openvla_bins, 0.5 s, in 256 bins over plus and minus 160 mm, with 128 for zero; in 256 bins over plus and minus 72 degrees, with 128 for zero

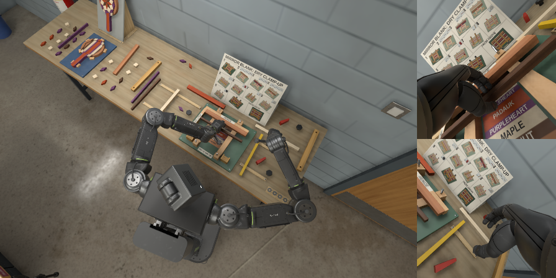R 314 3 1222, 0 40 92, 35 -86 37, 46, tips 13 10 104, 20 69 105, 6 69 105, -8 34 56, -18 33 50. L 76 -62 1441, 13 19 97, -57 82 -8, 27, tips 13 -20 104, 20 -59 105, 5 -59 105, -9 -34 54, -18 -32 48. Base. Camera 1355, 0 -39 -92

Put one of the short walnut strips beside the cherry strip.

128 128 128 128 128 128 144 128 128 128 128 128 128 128 128 128 128 128 128 128 128 128 134 117 127 147 141 120 127 128 132 128 128 124 128 128 125 128 128 128 128 128 128 129 128 128 128
